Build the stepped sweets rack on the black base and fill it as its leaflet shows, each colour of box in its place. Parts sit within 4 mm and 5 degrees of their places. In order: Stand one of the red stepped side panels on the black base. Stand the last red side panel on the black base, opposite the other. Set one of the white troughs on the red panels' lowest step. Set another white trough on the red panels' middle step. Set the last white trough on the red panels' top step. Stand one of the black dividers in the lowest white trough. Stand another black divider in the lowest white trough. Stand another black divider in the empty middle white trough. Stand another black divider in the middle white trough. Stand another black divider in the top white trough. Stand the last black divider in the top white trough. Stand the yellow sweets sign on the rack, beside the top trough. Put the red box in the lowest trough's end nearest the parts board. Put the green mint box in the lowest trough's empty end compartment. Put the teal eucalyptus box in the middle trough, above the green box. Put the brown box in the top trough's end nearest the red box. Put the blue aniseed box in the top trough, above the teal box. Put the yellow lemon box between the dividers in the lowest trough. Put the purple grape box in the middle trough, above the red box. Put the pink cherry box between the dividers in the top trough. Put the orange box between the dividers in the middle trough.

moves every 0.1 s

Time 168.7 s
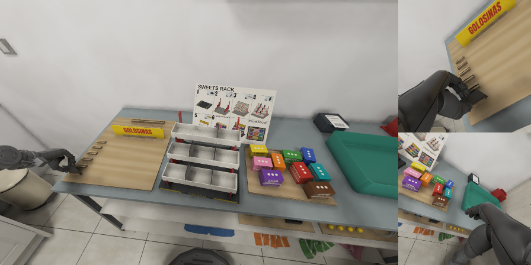C543 R624580261500600500537500593096t515488623i521606624m504606625r487607622l472604602e612565168 L355639339500600500492500400009t515464624i522439625m505440626r490460566l478461560e366557247

Lt502487497i498507498m499507497
Lt502488496i499507497m500507496
Lt502487495i499507497m499507496
Lt502486495
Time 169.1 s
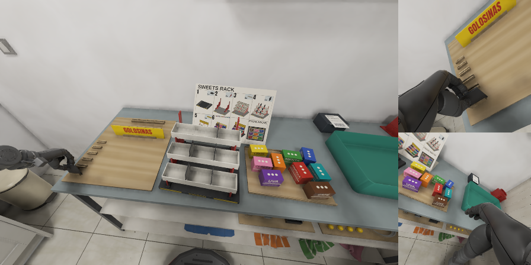C543 R624580261500600500537500593096t515488623i521606624m504606625r487607622l472604602e612565168 L355639339500600500492500400000t516458623i521444623m504444623r490460566l478461560e366557247

hold
hold
Lm501507496
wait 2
L501499501501505500500
L501497501501509500500
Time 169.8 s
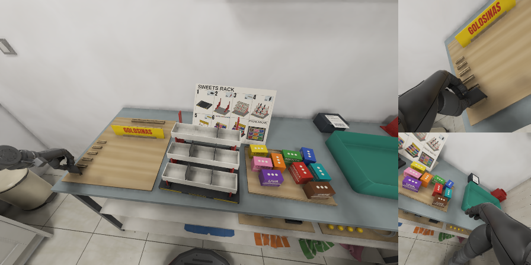C543 R624580261500600500537500593096t515488623i521606624m504606625r487607622l472604602e612565168 L355638339500600500490500401000t516457623i521444623m504444623r490460566l478461560e366557247

L500490501500508500500
L500480501
L501470501
L501465501
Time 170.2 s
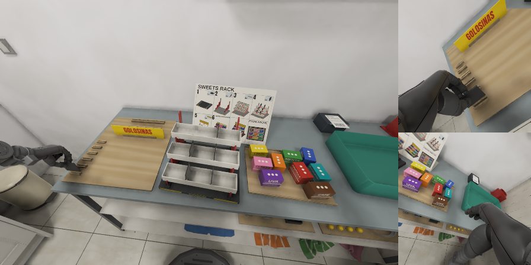C543 R624580261500600500537500593096t515488623i521606624m504606625r487607622l472604602e613565168 L355632339500600500483500402000t516457623i521443624m504445622r490460566l478461560e366555246

L501467501
L501474501
L501485501
L500494501
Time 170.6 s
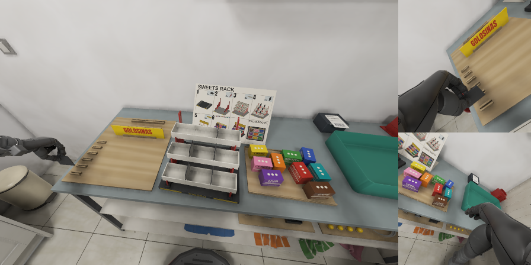C543 R624581261500600500537500593096t515488623i521606624m504606625r487607622l472604602e612565168 L355622339500600500483500401000t517457623i521443624m504445622r490460566l478461560e365553243

hold
hold
hold
L513492503500504501500
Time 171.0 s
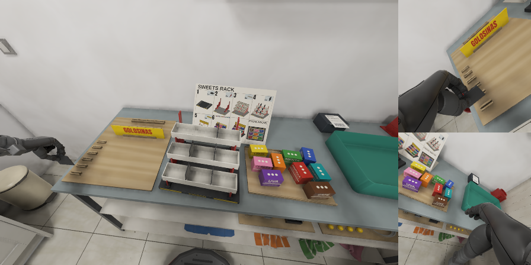C543 R624580261500600500537500593096t515488623i521606624m504606625r487607622l472604602e613565168 L355621339500600500483500402000t517457623i521443624m504445622r490460566l478461560e365553243

L527486505501509501500
L543482508501515501500
L551483509501518501500
L558484510501520500500
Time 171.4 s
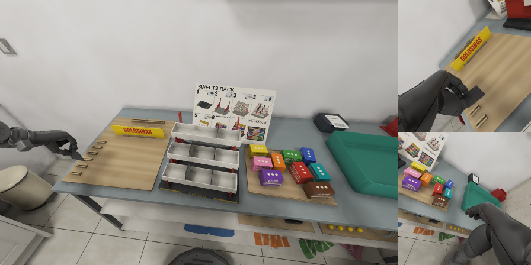C543 R624580261500600500537500593096t515488623i521606624m504606625r487607622l472604602e612565168 L372615342499600502463501407000t517457623i521443624m504445622r490460566l478461560e365553244

L558484510501521500500
L558485510501521500500
L558484510501521501500
L558485510502521501500
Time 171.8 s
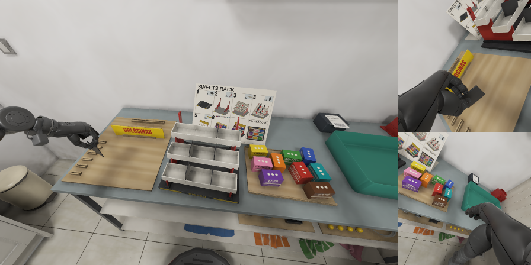C543 R624581261500600500537500593096t515488623i521606624m504606625r487607622l472604602e612565168 L394609346499600504438502422000t517457623i521443624m504445622r490460566l478461560e366556250

L558485510502521500500
L557485510501520500500
L557484510501521500500
L558485510501521501500e514510537
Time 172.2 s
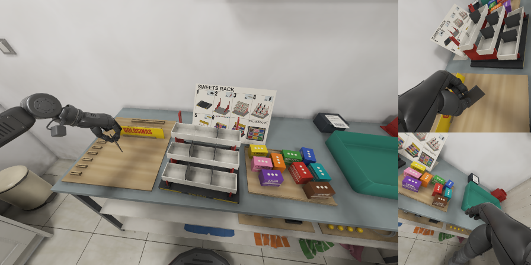C543 R624581261500600500537500593096t515488623i521606624m504606625r487607622l472604602e612565168 L417603350500600506418503442000t517457623i521443624m504445622r490460566l478461560e369562262

L558485510501521501500
L558484510501520500500
L558485510501521500500
L557485510502521500500
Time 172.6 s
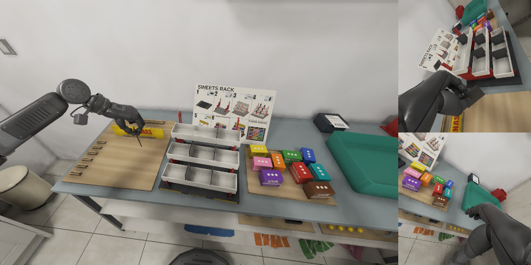C543 R624581261500600500537500593096t515488623i521606624m504606625r487607622l472604602e612566168 L440597354501600508405503468000t517457623i521443624m504445622r490460566l478461560e377566278

L557485510502521501500e531501543
L557484510502520501500
L558484510501521501500
L556485510501520500500
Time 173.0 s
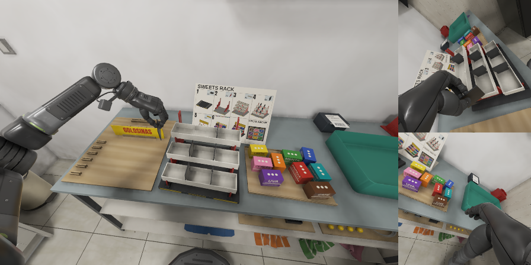C543 R624580260500600500537500593096t515488623i521606624m504606625r487607622l472604602e612565167 L462591357502600510400502496000t517457623i521443624m504445622r490460566l478461560e390565295

L557485510501521500500
L557485510502521501500
L556487510502520501500e553487531
L551494514502517501500
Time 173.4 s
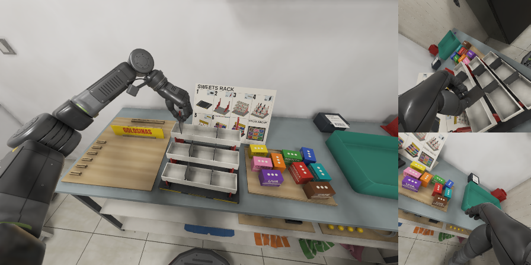C543 R624581260500600500537500593096t515488623i521606624m504606625r487607622l472604602e612566167 L484586361504599511403501524000t517457623i521443624m504445622r490460566l478461560e410563309

L543504518501513500500
L528515519500508500500
L513519518
L501514512
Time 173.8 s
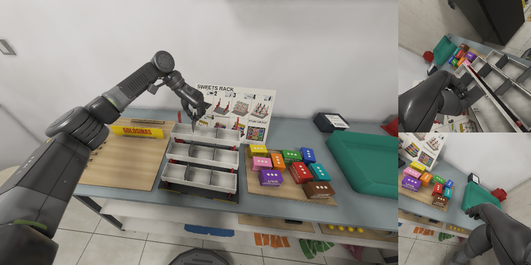C543 R624581260500600500537500593096t515488623i521606624m504606625r487607622l472604602e611566167 L494591368504599510406501533000t517457623i521443624m504445622r490460566l478461560e425562315

hold
hold
L500499500501500500500
L500499500
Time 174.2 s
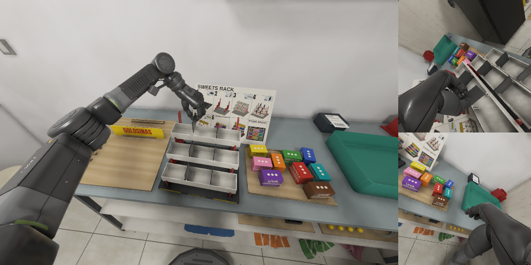C543 R624581260500600500537500593096t515488623i521606624m504606625r487607622l472604602e612566167 L494592369504599511406500533000t517457623i521443624m504445622r490460566l478461560e426562316

hold
L499501500
L499503500499501501500
L499505500499501502500
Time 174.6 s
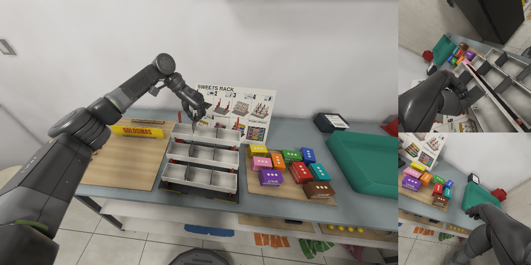C543 R624581260500600500537500593096t515488623i521606624m504606625r487607622l472604602e612566167 L494593369503599511406500534000t517457623i521443624m504445622r490460566l478461560e427563316

L499505500
L499504500
L500503499
L499502499
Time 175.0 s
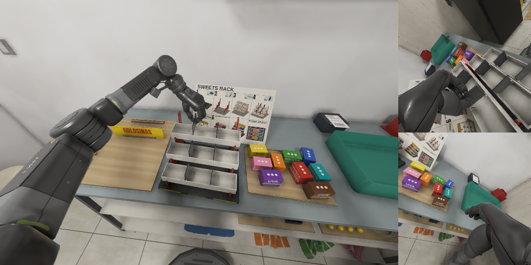C543 R624581260500600500537500593096t515488623i521606624m504606625r487607622l472604602e611566167 L495594368502599511406499534000t517457623i521443624m504445622r490460566l478461560e427563316

L497502499
L497503500497500500500
L499504503493500501500
L501505505490500502500
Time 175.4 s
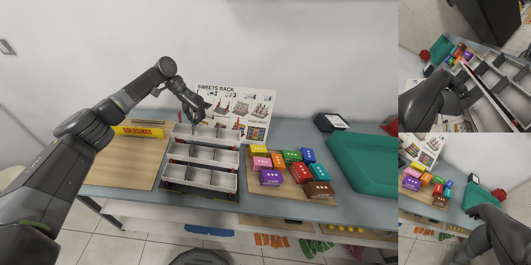C543 R624581260500600500537500593096t515488623i521606624m504606625r487607622l472604602e612566167 L494596369502600505406500534000t517457623i521443624m504445622r490460566l478461560e429563316

L502504505491500502500
L501503505492500502500
L499503505493500502500
L498506504494500501500
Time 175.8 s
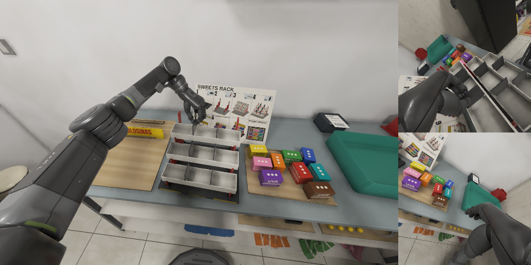C543 R624581260500600500537500593096t515488623i521606624m504606625r487607622l472604602e611566167 L494597370499600494406501534000t517457623i521443624m504445622r490460566l478461560e438561318

L499508503
L500511502
L500512502
L499511501
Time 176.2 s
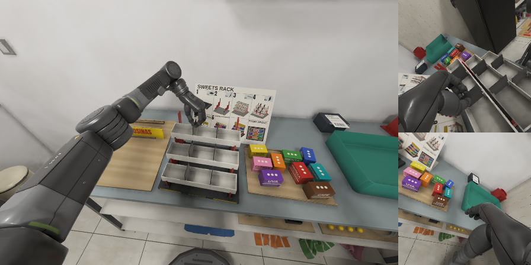C543 R624581260500600500537500593096t515488623i521606624m504606625r487607622l472604602e611566167 L495602371499600492406502534000t517457623i521443624m504445622r490460566l478461560e441562318

hold
hold
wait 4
L498501500
hold
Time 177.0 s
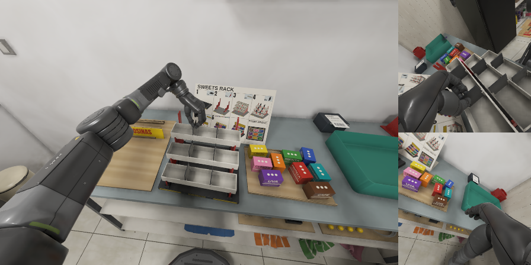C543 R624581260500600500537500593096t515488623i521606624m504606625r487607622l472604602e611566167 L495603371499600492406502534000t517457623i521443624m504445622r490460566l478461560e441563318

L498501500
hold
hold
Lt499506500i499497500m500496500
Lt500505500
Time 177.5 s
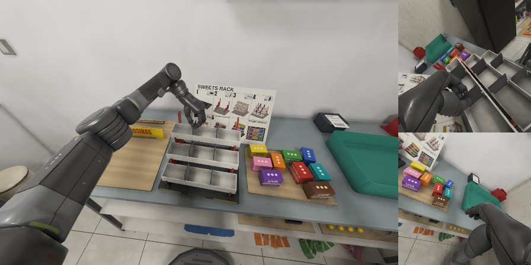C543 R624581260500600500537500593096t515488623i521606624m504606625r487607622l472604602e611566167 L494603371499600492406502534001t516459623i520442624m504444622r490460566l478461560e441563318

Lt501504499i499497500m501496500
Lt500507500i499497500m500496500
Lt498507501i500496500m500495501
Li501495501m500494503
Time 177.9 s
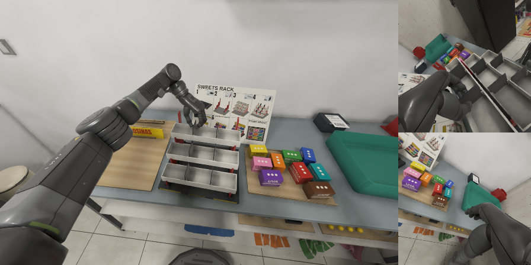C543 R624581260500600500537500593096t515488623i521606624m504606625r487607622l472604602e611566167 L494603370499600492406502534014t516467623i520437624m504438622r490460566l478461560e441563318

Li501497501m500497502
Lt499501501i501500501m500499502
Li501500501m500500501
hold
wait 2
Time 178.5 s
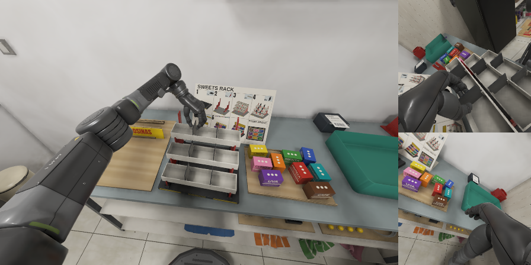C543 R624581260500600500537500593096t515488623i521606624m504606625r487607622l472604602e611566167 L494603371499600492406502534018t514468624i521435625m504436625r490460566l478461560e441563318

L499487500t501501500i502502500m502502500
L498474498
L496460489m502501500e483484500
L490458480500499500500e470487499
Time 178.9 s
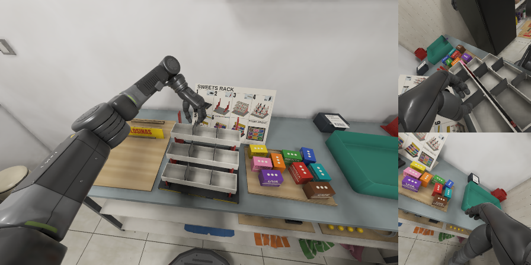C543 R624581260500600500537500593096t515488623i521606624m504606625r487607622l472604602e611566167 L494594369499600492406502534017t515469624i523437625m506437625r490460566l478461560e438560318

L479466478500496500500e459495495
L469481484500492500500e455501491
L465496495499487500500
L466505504499483500500
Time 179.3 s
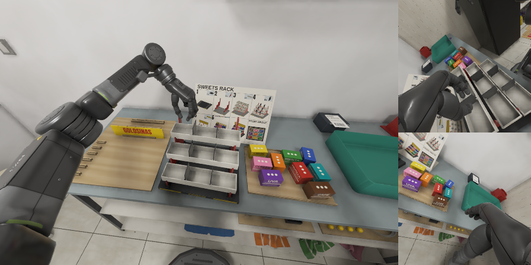C543 R624581260500600500537500593096t515488623i521606624m504606625r487607622l472604602e612566167 L484585363500600493403501524017t515469624i523437625m507437625r490460566l478461560e421559315

L468510511500480501500
L469512513501479501500
L469513514501480501500
L469514514500480500500
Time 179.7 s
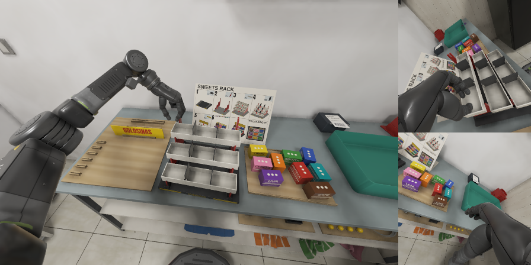C543 R624581260500600500537500593096t515488623i521606624m504606625r487607622l472604602e612566167 L472590367500600493400500497017t515469624i523437625m507437625r490460566l478461560e410562310

L468513514501480500500
L468514514501479501500
L469513514501479501500e478502486
L470513514501480501500
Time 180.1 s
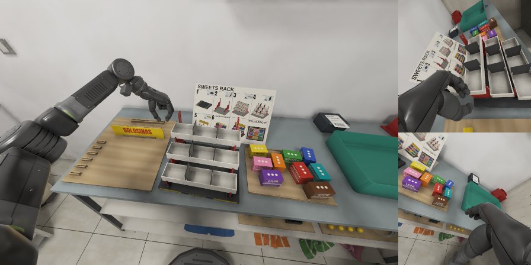C543 R624581260500600500537500593096t515488623i521606624m504606625r487607622l472604602e612566167 L460595372501600494405499469017t515469624i523437625m507437625r490460566l478461560e401565304

L470513514501480501500
L469514514501480501500
L469513514501479501500
L469513514501480501500
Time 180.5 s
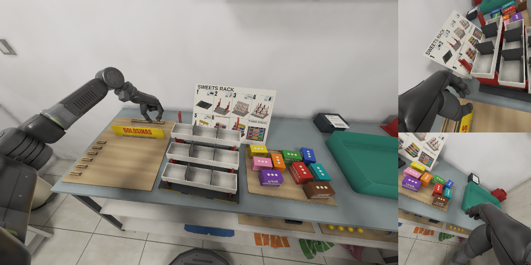C543 R624581260500600500537500593096t515488623i521606624m504606625r487607622l472604602e612566167 L448600377501600496417499444017t515469624i523437625m507437625r490460566l478461560e395566299

L470513514501480501500
L470514514501480500500
L470513514501480500500
L470513514501480501500e492500493
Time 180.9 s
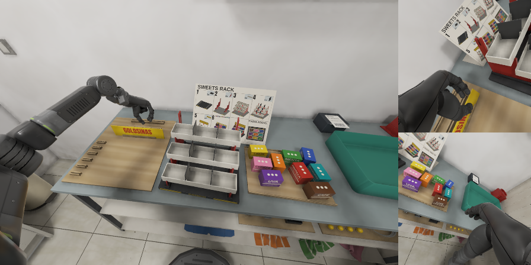C543 R624581260500600500537500593096t515488623i521606624m504606625r487607622l472604602e612566167 L436606382502600497435499424017t515469624i523437625m507437625r490460566l478461560e391567296

L470513514501479501500e493498495
L471513514501479501500
L470513514501479501500
L470513514501480501500
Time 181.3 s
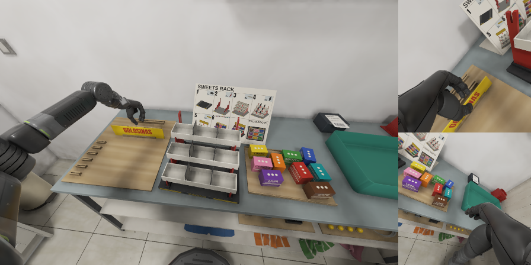C543 R624581260500600500537500593096t515488623i521606624m504606625r487607622l472604602e612566167 L424611388501600499460499409017t515469624i523437625m507437625r490460566l478461560e389567293

L471514514501480501500
L472515515501481501500
L477520518500484501500
L483524521500488501500
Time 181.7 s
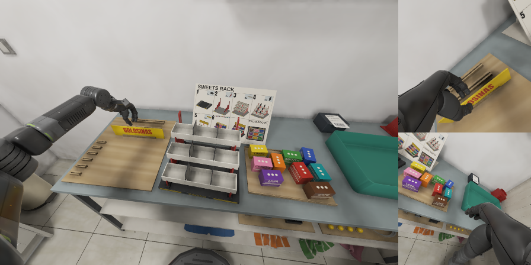C543 R624581260500600500537500593096t515488623i521606624m504606625r487607622l472604602e612566167 L413617393501600500484500401017t515469624i523437625m507437625r490460566l478461560e390569294

L491526521500493501500
L498523518501497501500
L501515511
L501506504
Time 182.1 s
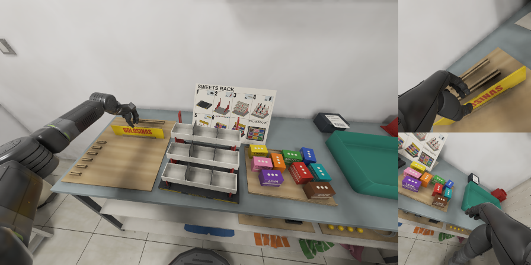C543 R624581260500600500537500593096t515488623i521606624m504606625r487607622l472604602e612566167 L411626400500600500491500400017t515469624i523437625m507437625r490460566l478461560e397572299

hold
hold
hold
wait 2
L501499501
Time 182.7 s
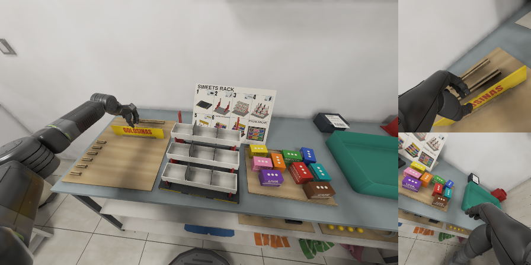C543 R624581260500600500537500593096t515488623i521606624m504606625r487607622l472604602e612566167 L411626400500600500490500400017t515469624i523437625m507437625r490460566l478461560e397572299

hold
hold
L500500501
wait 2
L501507501
L502515501500500499500
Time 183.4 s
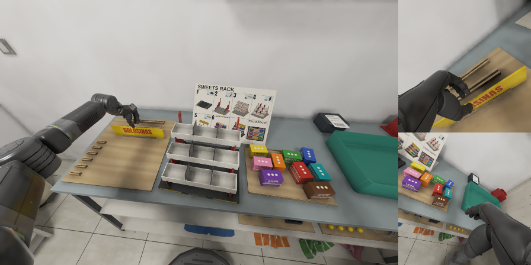C543 R624581260500600500537500593096t515488623i521606624m504606625r487607622l472604602e612566167 L412627400500600500490500400017t515469624i523437625m507437625r490460566l478461560e397573300

L501522501
L500522500
L500521500
L500518500
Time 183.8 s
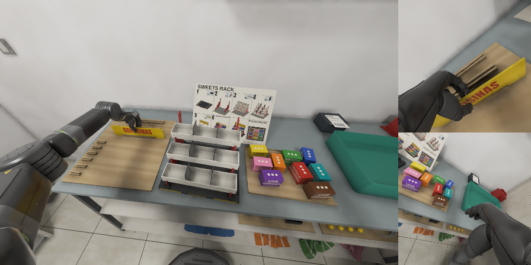C543 R624581260500600500537500593096t515488623i521606624m504606625r487607622l472604602e612566167 L412636400501600500490500400017t515469624i523437625m507437625r490460566l478461560e399576300

L500512501
hold
hold
hold
Lt502482497i498511497m498512495
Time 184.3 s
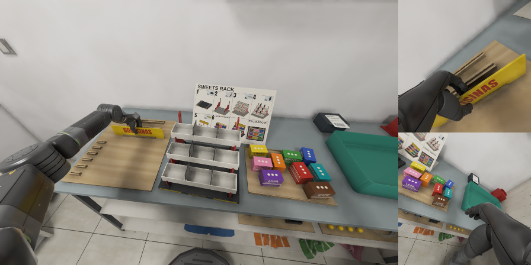C543 R624581260500600500537500593096t515488623i521606624m504606625r487607622l472604602e612566167 L412638400501600500490500400017t515469624i523437625m507437625r490460566l478461560e400578300

Li498512496
Lt502485497i498512495m499511494
Lt502485495i498512495m500511494
Lt503478490i498512494m500511493
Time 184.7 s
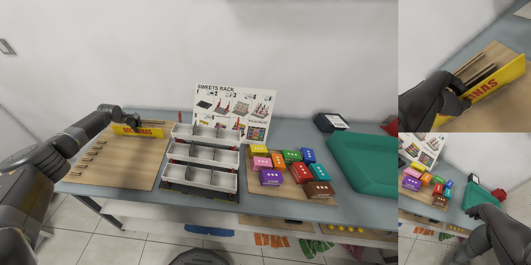C543 R624581260500600500537500593096t515488623i521606624m504606625r487607622l472604602e612566167 L412638400501600500490500400000t516460624i521446623m504446622r490460566l478461560e400578300

Lt503477490m500511493
Li500512494
Lm502511493
hold
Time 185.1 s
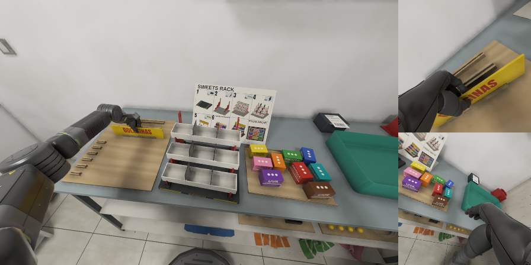C543 R624581260500600500537500593096t515488623i521606624m504606625r487607622l472604602e612566167 L412638400501600500490500400000t515460624i522446622m502447621r490460566l478461560e400578300

hold
L500499501500505500500
L500497501500509500500
L500490501500508500500e499493502
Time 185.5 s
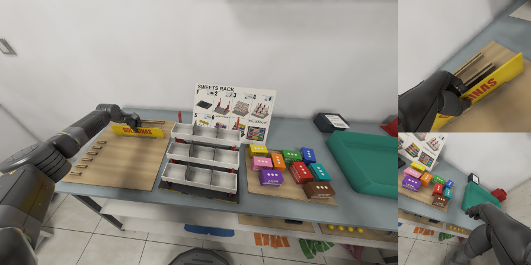C543 R624581260500600500537500593096t515488623i521606624m504606625r487607622l472604602e612566167 L412638400501600500484500401000t516460624i522446622m502447620r490460566l478461560e401578300

L500483500
L500478500
L500480500
L500486501
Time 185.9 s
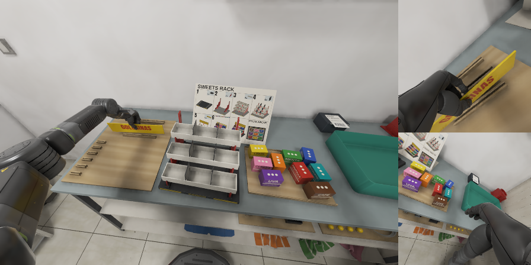C543 R624580260500600500537500593096t515488623i521606624m504606625r487607622l472604602e612566167 L412631400500600500481500402000t517460624i522446623m502449619r490460566l478461560e398574300

hold
hold
Lm503509494
hold
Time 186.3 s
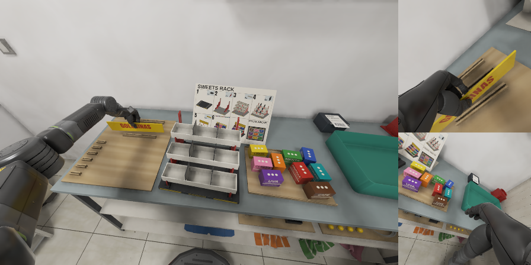C543 R624581260500600500537500593096t515488623i521606624m504606625r487607622l472604602e612565167 L412629400501600500481500402000t518460624i522446622m504449620r490460566l478461560e398573300

L500494502
L500483504
L501468507
L502454510
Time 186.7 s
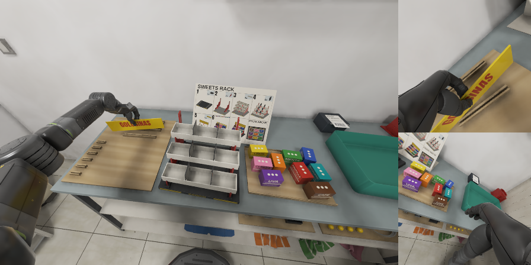C543 R624580260500600500537500593096t515488623i521606624m504606625r487607622l472604602e612565167 L412623402501600500481500402000t519461624i522446622m508449620r490460566l478461560e399571301

L505446511
L508443510
L515447506499500500500
L526451501499501500500e508475508
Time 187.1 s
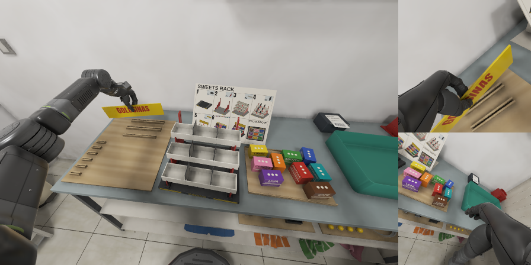C543 R624581260500600500537500593096t515488623i521606624m504606625r487607622l472604602e612566167 L415602405501600500481500402000t519461624i522446622m508449620r490460566l478461560e402562305

L536460495498502500500e506479505
L545469490497502500500e506484504
L550477486497502500500
L551480484497503500500
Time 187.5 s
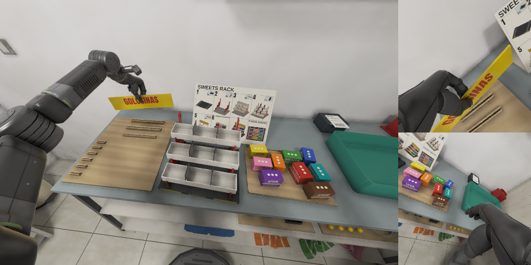C543 R624581260500600500537500593096t515488623i521606624m504606625r487607622l472604602e612566167 L432589402500600497479497402000t519461624i522446622m508449620r490460566l478461560e404555307

L552482483497503500500
L552482484497503500500
L553483484496503499500
L551482484497502499500e518487509
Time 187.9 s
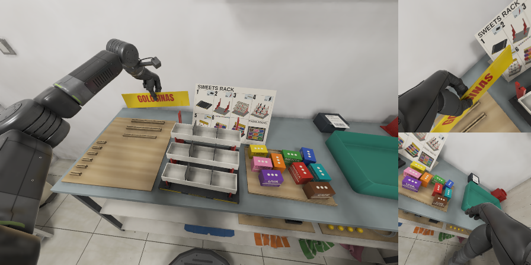C543 R624581260500600500537500593096t515488623i521606624m504606625r487607622l472604602e612566167 L452582395500600493475493403000t519461624i522446622m508449620r490460566l478461560e409553310

L552482484497502499500
L551483483497503500500
L552482483496503500500
L552482484497503500500
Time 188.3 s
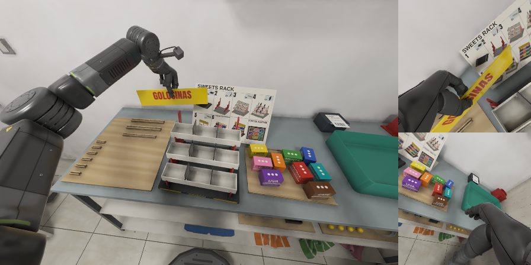C543 R624580260500600500537500593096t515488623i521606624m504606625r487607622l472604602e612565167 L473575389500599489472489405000t519461624i522446622m508449620r490460566l478461560e418547313

L551483484497503499500
L551483484497503499500e533484507
L551484484497502499500
L551488484497502500500
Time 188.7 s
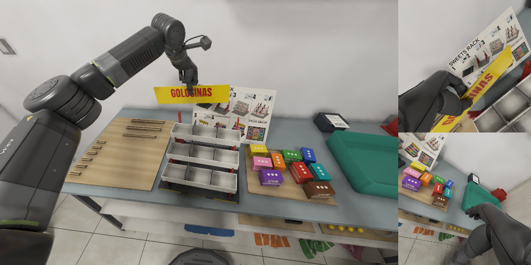C543 R624581260500600500537500593096t515488623i521606624m504606625r487607622l472604602e612565167 L494568382501599485468486406000t519461624i522446622m508449620r490460566l478461560e431542316

L544501486497502500500
L533517489
L520529493
L509532497
